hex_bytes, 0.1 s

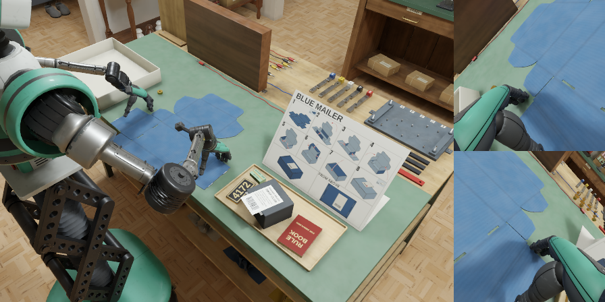R -58 1001 931, -11 98 -16, 54 19 82, 96, tips 15 -12 123, 21 106 124, 4 106 125, -13 107 122, -28 104 102. L -375 1000 1239, -17 98 -11, -79 -20 -58, 96, tips 15 12 123, 21 -106 124, 4 -105 126, -12 -107 122, -28 -104 102. Base. Camera 1847, 0 71 71, 100 0 0

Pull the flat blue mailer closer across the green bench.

7FE7EF8037FE7F880A0008008008008008008008008008008008008008008008008007FC80080280380A000800800800800800800800800800800800800800800800800800800
